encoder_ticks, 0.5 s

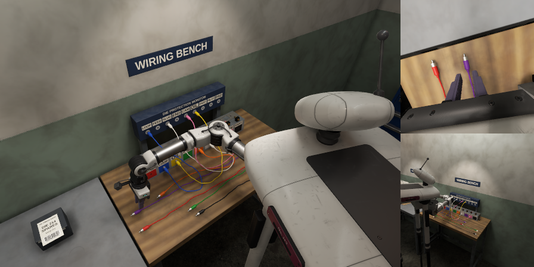R joints -20 95 -94 88 -84 76 -2, 473 543 922, -6 16 -99, 94 35 -1, 24. Torso joints 656. Base. Camera -212 439 1872, 73 -19 -65, -26 -97 -1
1821,3127,978,3055,1089,2917,2020,24,656,0,0,2048

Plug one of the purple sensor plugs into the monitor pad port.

1793,3094,948,3021,1061,2888,2016,24,656,0,0,2048
